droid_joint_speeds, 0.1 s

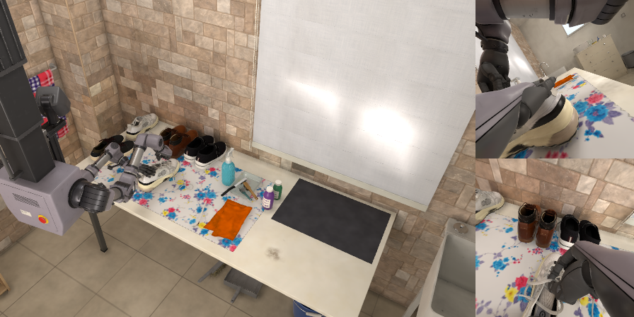R joints 43 -14 74 -10 -89 33, 668 -132 886, -8 35 -93, 91 -36 -21, 0, tips 15 43 122, 21 51 123, 5 45 63, -12 43 55, -28 40 50. L joints 38 -14 60 55 -92 -74, 550 -62 788, -13 -48 -87, -3 88 -48, 29, tips 57 -104 74, 30 -143 97, 5 -153 102, -20 -145 97, -44 -122 85. Torso joints 370. Base. Camera -801 -1124 2333, 73 25 -64, 35 -94 2

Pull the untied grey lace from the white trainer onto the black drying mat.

[0.00, 0.00, 0.00, 0.00, 0.00, 0.00, 1.00, 0.002, 0.017, -0.005, -0.006, -0.017, -0.008, 0.000, 0.000, 0.000, 0.000, 0.000, 0.000, 0.000, 0.000, 0.000, 0.00, 0.00, 0.00, 0.00, 0.00, 0.00, 0.84, -0.023, -0.009, -0.003, 0.000, 0.000, 0.000, 0.000, 0.000, 0.000, 0.000, 0.000, 0.000, 0.000, 0.000, 0.000, 0.000, 0.000, 0.000, 0.00]
